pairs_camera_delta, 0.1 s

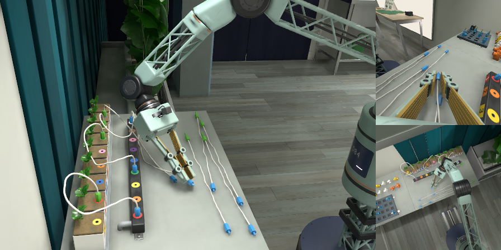R -6 158 1174, 50 84 -20, -74 30 -60, 15. Base. Camera 1583, 4 -87 -49

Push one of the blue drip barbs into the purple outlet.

position x=-25 y=-28 z=+13 rotation rx=+12.5 ry=-7.0 rz=+9.3 grip=-15 | base forward=+0 left=+0 turn_left=+0.0
